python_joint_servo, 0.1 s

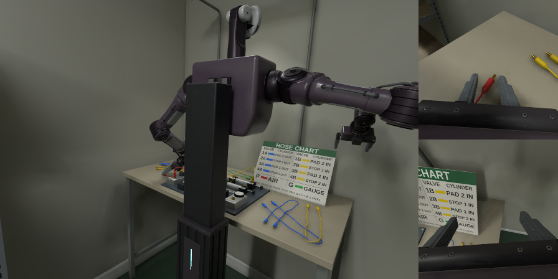R joints 127 109 -127 124 -48 -10 85, 479 -378 1169, 68 18 -71, 26 -97 0, 110. L joints -18 42 3 76 -36 -93 -20, 210 611 878, -49 65 -59, 80 60 0, 36. Torso joints 910. Base. Camera -677 -467 1339, 77 62 -16, 63 -78 4
right.servo_j([2.210, 1.908, -2.224, 2.166, -0.846, -0.181, 1.487])
right.gripper.move(0.110)
left.servo_j([-0.310, 0.728, 0.059, 1.327, -0.622, -1.622, -0.349])
left.gripper.move(0.036)
torso.move(0.910)
base.move(0.000, 0.000, 0.000)

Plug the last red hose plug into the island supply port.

right.servo_j([2.210, 1.909, -2.223, 2.167, -0.846, -0.181, 1.486])
left.servo_j([-0.289, 0.737, 0.017, 1.284, -0.605, -1.583, -0.342])
